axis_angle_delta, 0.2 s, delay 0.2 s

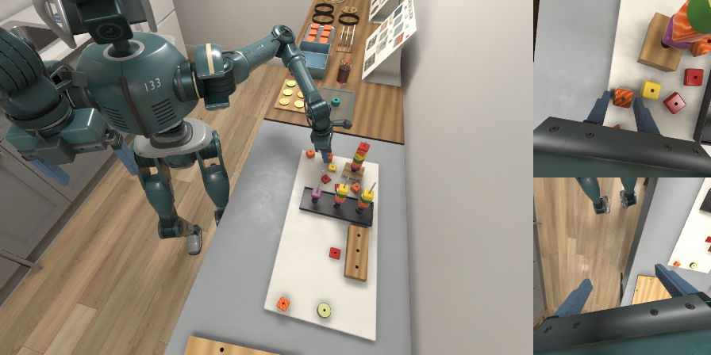R 417 -2 1292, 0 0 -100, 0 100 0, 110. L 147 586 897, 14 27 -95, 88 -48 0, 41. Base. Camera 742 250 1659, -57 9 -81, 18 98 -1

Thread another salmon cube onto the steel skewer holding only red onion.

right position: 0.0 0.0 0.0
left position: 0.0 0.0 -0.2; rotation: 0.18 -0.93 0.32 0.1; gripper: 2.4
base: 0.0 0.0 0.0
